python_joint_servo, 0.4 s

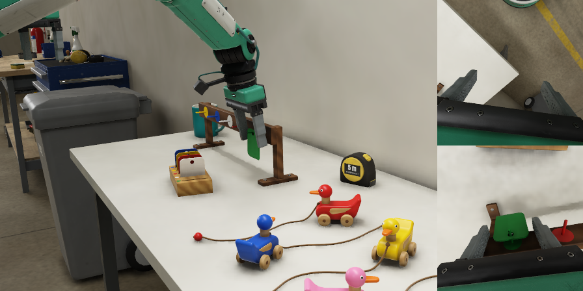R joints -46 125 13 81 117 -51 40, 611 -611 99, 14 -10 -98, 58 81 0, 74. L joints 107 15 -89 87 -74 96 -107, 578 -12 289, 0 0 -100, 0 100 0, 110. Torso joints 629. Camera -451 -1167 383, 83 50 -24, 51 -86 -5
right.servo_j([-0.804, 2.190, 0.219, 1.420, 2.041, -0.889, 0.703])
right.gripper.move(0.074)
left.servo_j([1.866, 0.262, -1.550, 1.510, -1.293, 1.683, -1.873])
left.gripper.move(0.110)
torso.move(0.629)

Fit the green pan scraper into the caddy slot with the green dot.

right.servo_j([-0.802, 2.186, 0.221, 1.421, 2.042, -0.894, 0.692])
right.gripper.move(0.044)
